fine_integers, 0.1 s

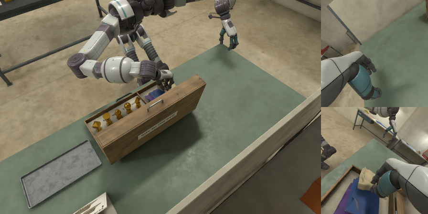R 692 -256 93, 1 0 -100, -1 100 0, 0, tips 22 48 153, 30 68 155, 6 65 154. L 660 297 131, -1 0 -100, -100 -1 1, 60, tips 21 -18 153, 30 -98 155, 6 -99 155. Base. Camera 1421 -769 1056, -51 33 -79, 58 81 -4
69227,-25624,9332,-105,31354,-7,0,2184,4829,15311,2998,6768,15498,572,6483,15412,66042,29689,13111,22228,-22092,-82,5999,2115,-1778,15335,2979,-9776,15483,600,-9858,15455,0,0,0

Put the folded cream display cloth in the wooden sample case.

69215,-27311,8604,-91,31351,-37,0,2458,7398,14302,2895,4926,14696,621,5731,15086,66030,29682,13151,22231,-22095,-87,6003,2128,-1818,15335,2974,-9724,15484,604,-9865,15450,3,-10,0
